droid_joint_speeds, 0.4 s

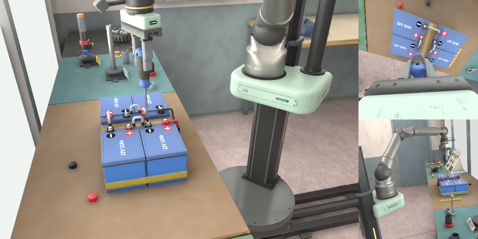R joints -31 47 -73 82 -136 -84 -23, 590 -105 1051, 0 0 -100, -32 -95 0, 31. Torso joints 485. Camera 1133 392 1312, -70 -51 -50, -58 81 -1

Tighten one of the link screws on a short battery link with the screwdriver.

[0.16, -0.26, 0.47, 0.00, -0.38, 0.19, -1.96, 0.99, 0.000]
